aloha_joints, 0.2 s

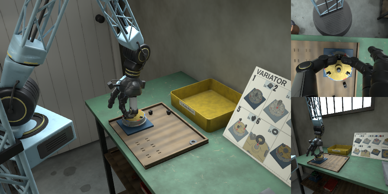R joints 43 26 27 132 -11 41 -73, 439 -107 77, -24 15 -96, 42 91 4, 10, tips 0 -18 158, 30 94 176, 0 14 160, -30 97 176. Torso joints 465. Camera -338 -911 759, 66 58 -48, 62 -78 -9
[0.743, 0.458, 0.477, 2.304, -0.187, 0.713, -1.265, 0.06, 0.000, -0.018, 0.158, 0.030, 0.094, 0.176, 0.000, 0.014, 0.160, -0.030, 0.097, 0.176, 0.465]

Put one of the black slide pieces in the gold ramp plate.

[0.739, 0.463, 0.474, 2.305, -0.190, 0.707, -1.261, 0.00, 0.000, -0.014, 0.156, 0.030, 0.094, 0.176, 0.000, 0.008, 0.156, -0.030, 0.097, 0.176, 0.465]
